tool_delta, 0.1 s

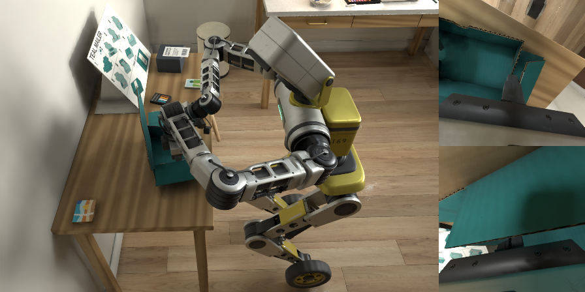R -201 934 950, -81 59 0, 0 0 -100, 2. L -135 904 770, 0 100 -1, 24 -1 -97, 0. Base. Camera 985, 0 73 68, 100 0 0

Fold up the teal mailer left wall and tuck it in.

R503500504500502499498 L492499507500500500500 B500500500
